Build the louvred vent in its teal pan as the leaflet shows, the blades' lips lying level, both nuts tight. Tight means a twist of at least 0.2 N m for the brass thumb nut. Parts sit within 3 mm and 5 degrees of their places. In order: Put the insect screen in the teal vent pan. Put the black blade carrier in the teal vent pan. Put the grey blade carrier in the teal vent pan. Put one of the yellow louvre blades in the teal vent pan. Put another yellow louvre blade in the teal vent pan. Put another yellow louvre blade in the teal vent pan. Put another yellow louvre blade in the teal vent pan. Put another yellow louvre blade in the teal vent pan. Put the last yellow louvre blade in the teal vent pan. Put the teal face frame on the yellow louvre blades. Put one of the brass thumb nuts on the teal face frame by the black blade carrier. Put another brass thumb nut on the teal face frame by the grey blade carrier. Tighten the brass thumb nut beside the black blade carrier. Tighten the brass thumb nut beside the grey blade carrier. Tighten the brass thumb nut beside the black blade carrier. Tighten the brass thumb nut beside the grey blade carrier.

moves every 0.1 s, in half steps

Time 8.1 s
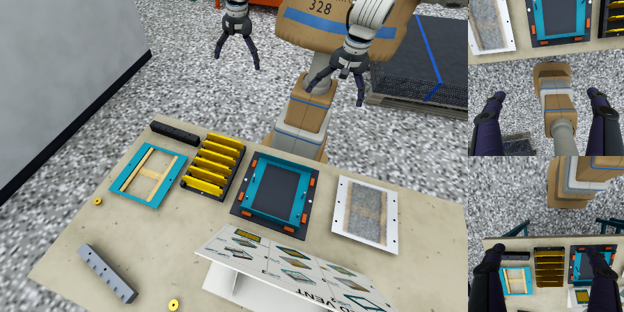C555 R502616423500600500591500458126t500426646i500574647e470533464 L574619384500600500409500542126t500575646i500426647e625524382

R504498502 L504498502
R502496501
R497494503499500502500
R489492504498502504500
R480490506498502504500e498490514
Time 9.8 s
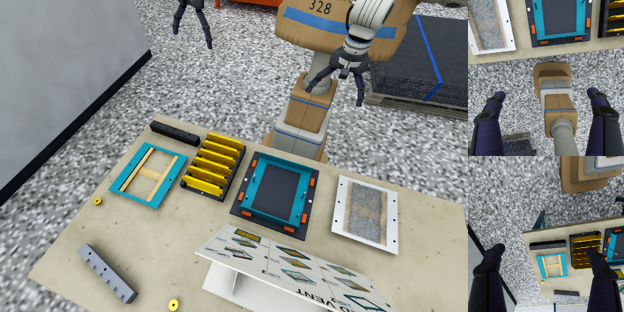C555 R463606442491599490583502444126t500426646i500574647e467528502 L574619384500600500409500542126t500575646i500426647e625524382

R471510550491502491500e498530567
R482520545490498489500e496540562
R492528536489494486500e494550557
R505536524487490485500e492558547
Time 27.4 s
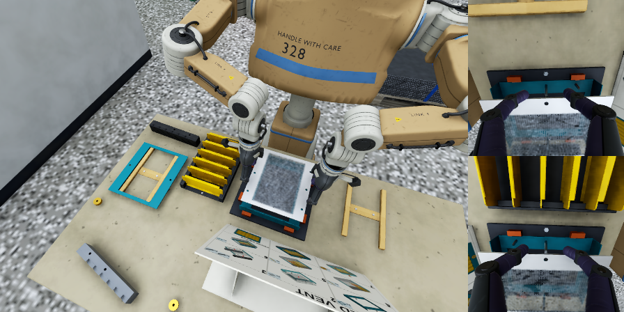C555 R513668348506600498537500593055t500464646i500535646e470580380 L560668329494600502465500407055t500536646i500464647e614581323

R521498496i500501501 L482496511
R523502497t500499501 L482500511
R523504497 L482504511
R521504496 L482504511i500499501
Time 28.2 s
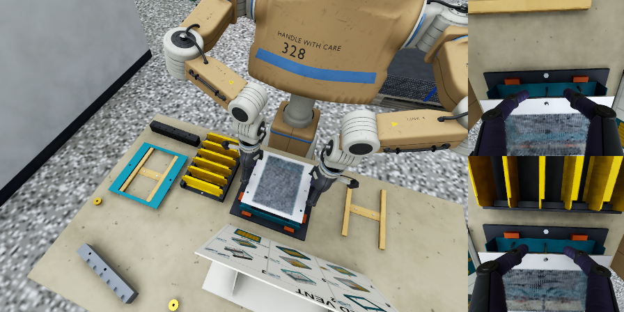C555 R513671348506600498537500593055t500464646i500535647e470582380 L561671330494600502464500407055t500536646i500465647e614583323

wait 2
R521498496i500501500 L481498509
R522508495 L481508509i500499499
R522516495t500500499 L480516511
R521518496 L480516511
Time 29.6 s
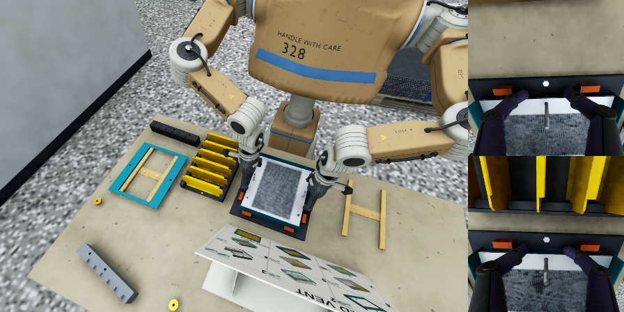C555 R513681348506600498537500593055t500464646i500536647e472588380 L560681329494600502464500407055t500536646i500464646e613589325

Rt500499500i500501500
hold
hold
R517498497 L484498510t500501500
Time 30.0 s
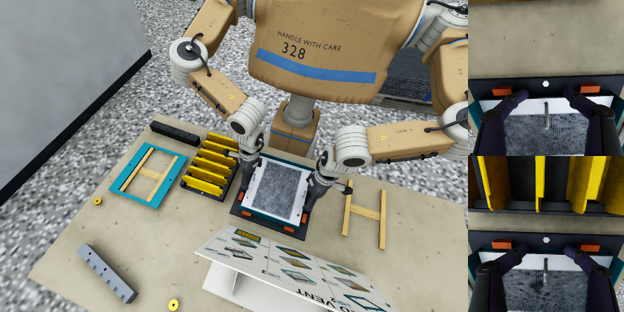C555 R513681348506600498537500593055t500464646i500536646e472589380 L560681329494600502464500407055t500536647i500464647e613589325

R514498498 L490498508
R509494500497498497500 L493494506
R505488502t500499500 L498486504t500501499
R500464504 L504462502i500499500
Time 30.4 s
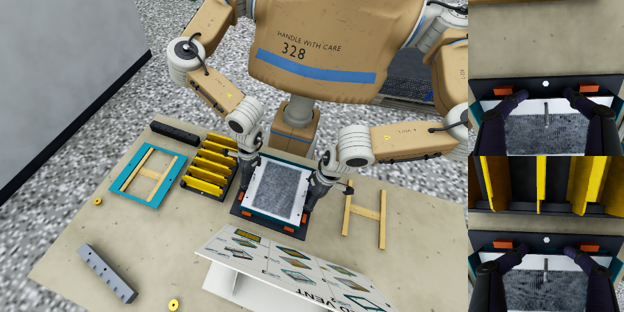C555 R513680348507600497536500593055t500464646i500536646e470588381 L561680329492600503464500407056t500536646i500464647e614589324

R494440508t500504500i500496500 L511434500
R484422515500502500500t500513498i500482497e474442508 L526416496e527432488
R472416523500508500500t500525492i500464488e467420514 L544414489i500501500e541414488
R462438540503530499500t500533487i500455479e458434525 L574432481t500499500e572426491
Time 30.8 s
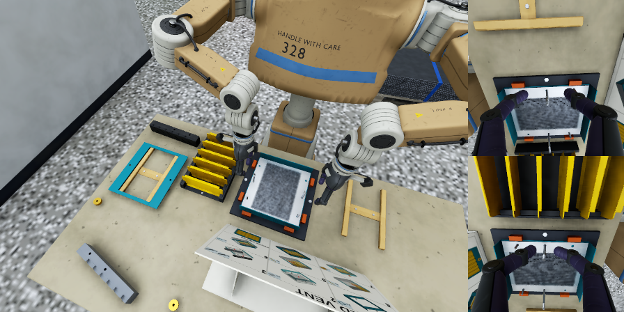C555 R508664351508600495541501591013t500482642i500512641e465576383 L567663327491600502464499407057t500537646i500463647e621576322

R456466555505556498500t500492502i500511503 L604456475e600456497
R453488560505568498500 L618468472
R455496556505572498500e451496539 L617470470
R457500557505572498500e456488539 L612472472e599476523
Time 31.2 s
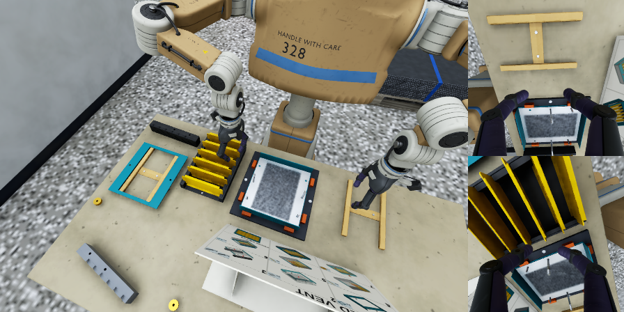C555 R498662363507600495579498561042t500470646i500528646e453573391 L592656321491600502464499407056t500536646i500464647e644569323

R454498558505572498500e457494542 L603476476e588472529
R454500558505572498500e455504546 L578480483e565480525
R453500556503572497500e458504549 L551484488
R452500553503572497500 L525492494
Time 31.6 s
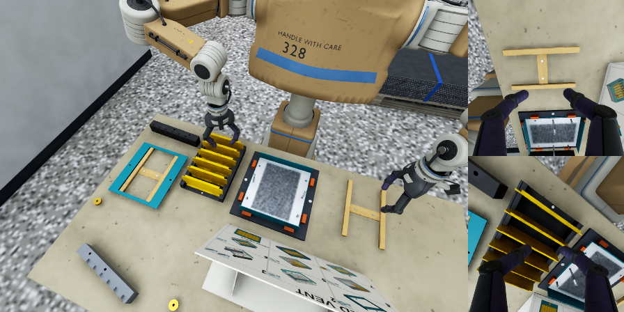C555 R489662374506600494599495512045t500469646i500531646e443572401 L607653317491600503464499407055t500536646i500464647e660564329

R451500550505570498500
R450500548505572498500 L499498502
R450500543504570500500
R449500540504570500500e474492552
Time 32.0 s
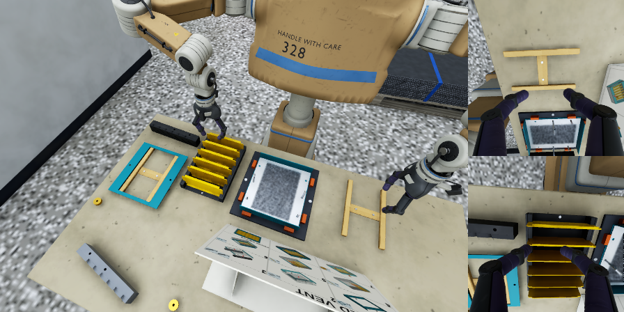C555 R478662384504600494591494459045t500469646i500531646e435573413 L607653317492600503464500407055t500536646i500464647e661564329

R446500537504570500500e475486555
R446498533503570497500e477490560
R444498532503570497500
R441498528504572500500
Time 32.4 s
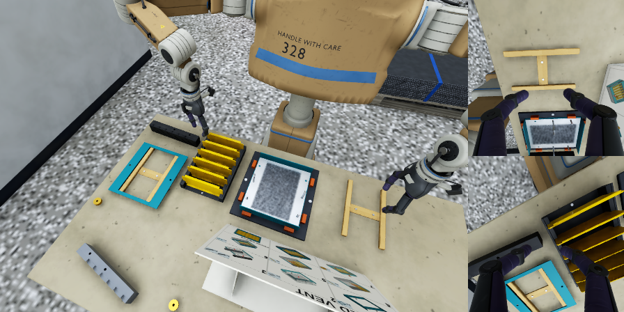C555 R466663390503600495559494419045t500469646i500531646e430571427 L607653317492600503464500407055t500536646i500464647e661565329

R439500527504572500500
R438498525503570499500
R439498523503570499500
R439498523504572500500
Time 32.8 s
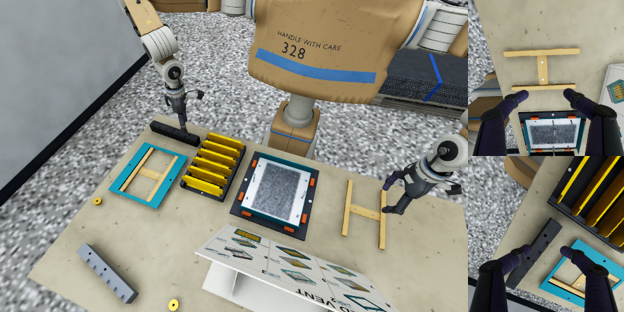C555 R452663395502600497509497400045t500469646i500531646e428573439 L607653317492600503464500407055t500536646i500464647e661565329

R439500523504572500500
R442506522503566499500
R449512521503560499500
R470522513502538501500
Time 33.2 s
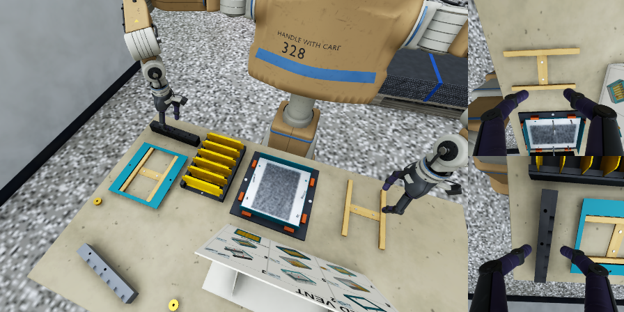C555 R440665399502600499463500407045t500469646i500531646e427575448 L607653317492600503464500407055t500536646i500464647e661565329

R489530504501514503500
R499522502
hold
hold
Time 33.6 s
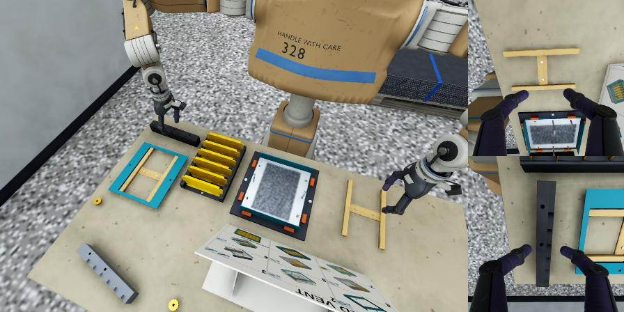C555 R439669400501600499460500408045t500469646i500531646e427577447 L607653317492600503464500407055t500536646i500464647e660565329

hold
hold
hold
R503496499 L504498502
Re501490494
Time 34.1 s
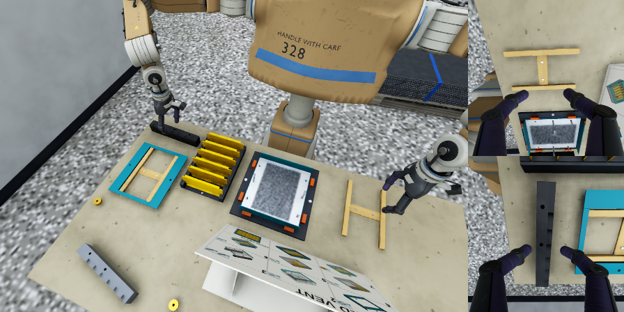C555 R440669399501600499460499408045t500469646i500531646e427577447 L607653317492600503464500407055t500536646i500464647e661565329

hold
L502498501
hold
hold
R499508506
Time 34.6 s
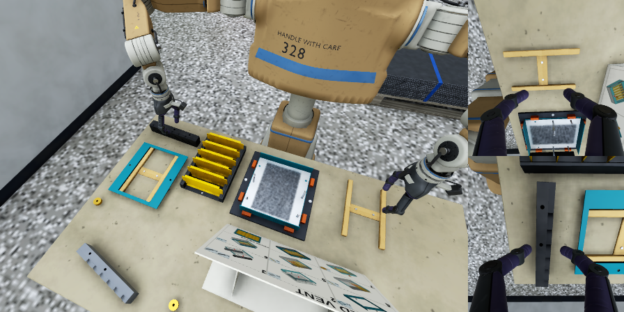C555 R440669399501600499460499408045t500469646i500531646e427576447 L607653317492600503464500407055t500536646i500464647e661565329

R498520510502502501500
R499530508
R500534504
R503532503499500502500
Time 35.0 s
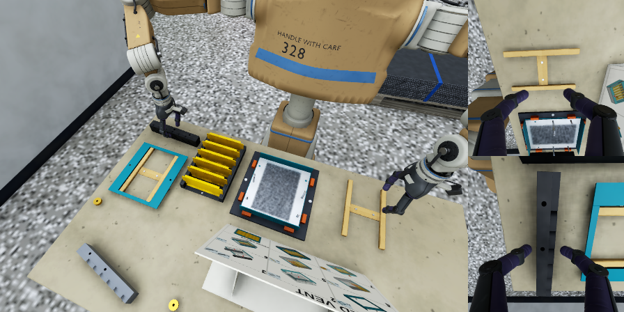C555 R439677401501600500460500409045t500469646i500531646e427578445 L607653317492600503464500407055t500536646i500464647e661565329

R501524503
R501512503
hold
hold
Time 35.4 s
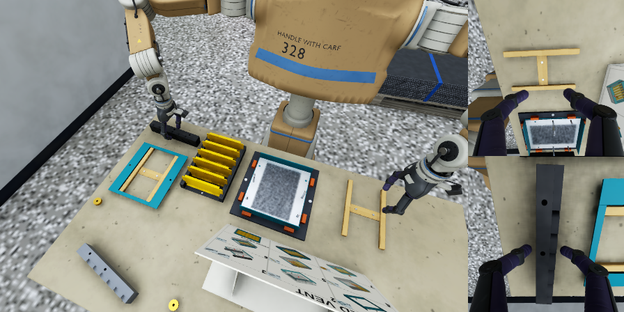C555 R439679401500600500460500408045t500469646i500531646e427580445 L607653317492600503464500407055t500536646i500464647e661565329

Rt500506500i500494500
Rt500512500i500488500
Rt500512500i500488500
Rt500503499i500495499
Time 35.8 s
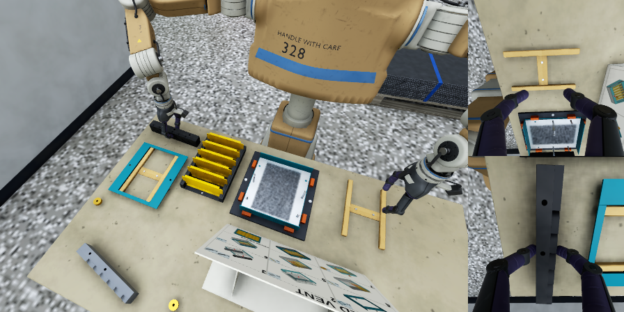C555 R439679401500600500460500408025t500479645i500520646e427580445 L607653317492600503464500407055t500536646i500464647e661565329

Rt500512495i500481493
Rt500524489i500465482
Rt500531484i500457474
Ri500459475
Rt500531484i500457474
R502496501
hold
R503492499
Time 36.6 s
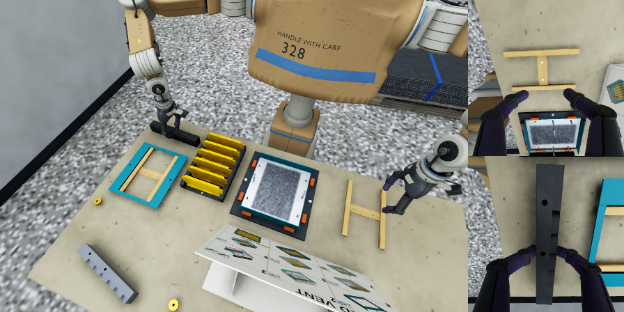C555 R439679401500600500460500408023t500480645i500520646e427580445 L607653317492600503464500407055t500536646i500464647e661565329

R505474498
R508448497
R512418492500498500500e499468502 Le496502498
R517398486500492500500e502462495
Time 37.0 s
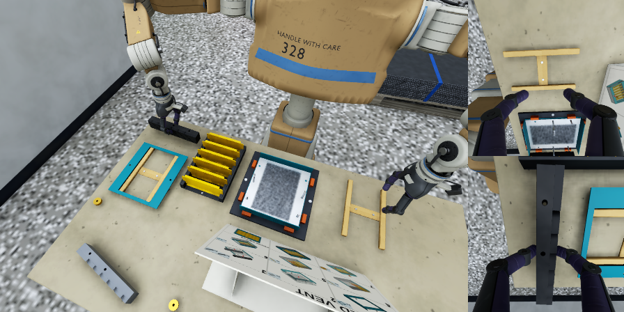C555 R440670400500600499460499408023t500480645i500520646e427576446 L607653317492600503464500407055t500536646i500464647e661565329

R528412473502468501500e502464470
R538444465502442501500e507462446
R542472460502430501500e506466439
R543486458500426500500e508478438
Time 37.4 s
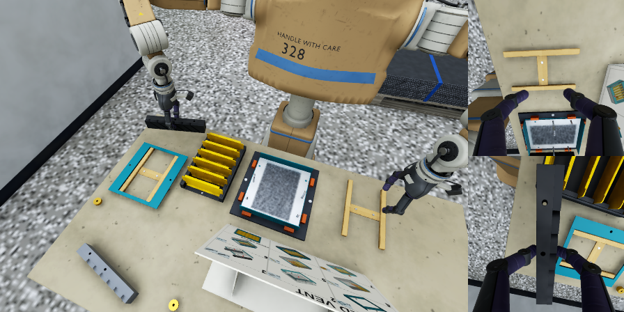C555 R447657393500600500495500400023t500480645i500520646e428569438 L607653317492600503464500407055t500536646i500464647e661565329

R541496462501426498500e514488436
R543498463501424498500e514490440
R541496462500424500500e516492441
R541496462500426500500e521488439
